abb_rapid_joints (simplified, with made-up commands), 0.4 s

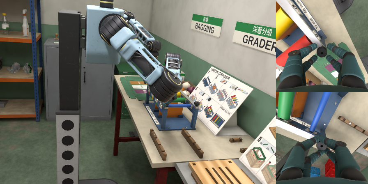R joints 45 35 -68 117 55 -99 134, 366 -94 152, 0 0 -100, 47 -88 0, 0, tips 19 -10 131, 19 -1 129, -19 10 133, -19 2 128. L joints 95 63 -121 126 -104 68 -150, 361 228 155, 0 0 -100, -81 58 0, 24, tips 19 20 131, 19 -20 131, -19 -20 131, -19 20 131. Torso joints 813. Base. Camera -47 -1169 620, 22 91 -35, 97 -20 10
T_ROB_R: MoveAbsJ [44.8,35.4,-67.8,117.4,54.7,-99.4,133.6], v10, fine, tool0;
T_ROB_R: g_MoveTo 0.0;
T_ROB_R: Set_thumb [18.8,-9.8,130.8];
T_ROB_R: Set_index [18.6,-1.0,128.8];
T_ROB_R: Set_middle [-18.6,9.5,133.0];
T_ROB_R: Set_ring [-18.6,1.9,128.0];
T_ROB_L: MoveAbsJ [94.8,63.0,-120.6,126.0,-104.5,67.6,-150.2], v10, fine, tool0;
T_ROB_L: g_MoveTo 24.2;
T_ROB_L: Set_thumb [18.6,20.2,131.4];
T_ROB_L: Set_index [18.6,-20.2,131.4];
T_ROB_L: Set_middle [-18.6,-20.3,131.1];
T_ROB_L: Set_ring [-18.6,20.1,131.4];
Set_torso [812.9];
Set_base [0.0,0.0,0.0];

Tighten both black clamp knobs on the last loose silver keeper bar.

T_ROB_R: MoveAbsJ [44.9,35.4,-67.5,117.6,54.7,-99.6,134.3], v10, fine, tool0;
T_ROB_R: g_MoveTo 7.8;
T_ROB_R: Set_thumb [18.9,-17.2,130.3];
T_ROB_R: Set_index [18.6,15.4,129.6];
T_ROB_R: Set_middle [-18.6,15.9,130.0];
T_ROB_R: Set_ring [-18.6,-16.1,129.9];
T_ROB_L: MoveAbsJ [94.8,63.1,-120.7,126.0,-104.6,67.5,-150.2], v10, fine, tool0;
T_ROB_L: g_MoveTo 24.0;
T_ROB_L: Set_thumb [18.6,20.2,131.0];
T_ROB_L: Set_index [18.6,-20.7,131.5];
T_ROB_L: Set_middle [-18.6,-20.9,131.3];
T_ROB_L: Set_ring [-18.6,20.7,131.7];
Set_base [-0.1,0.1,0.0];
